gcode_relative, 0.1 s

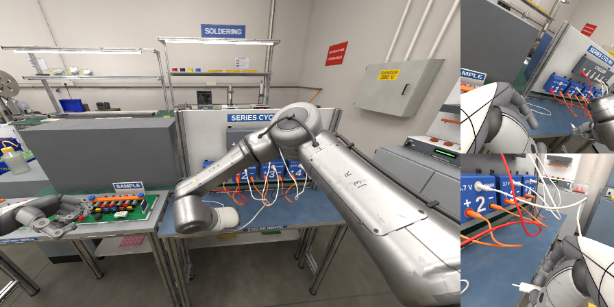R 560 -22 850, 45 3 -89, 13 -99 3, 0, tips 18 40 122, 19 62 124, 7 49 68, -11 46 60. L 441 339 1022, -11 -88 -47, -99 8 9, 11, tips 17 -31 122, 18 -70 123, 7 -47 80, -11 -43 71. Base. Camera 146 -4 1341, 90 -7 -44, -8 -100 0

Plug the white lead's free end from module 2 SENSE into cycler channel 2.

T1 G91 G1 X-4.8 Y-6.9 Z20.4 A-0.2 B0.1 C-0.8 S0.0
T1 M100 (thumb) 0.1 1.0 -0.8
T2 G91 G1 X0.0 Y0.0 Z0.0 A0.0 B0.0 C0.0 S10.5
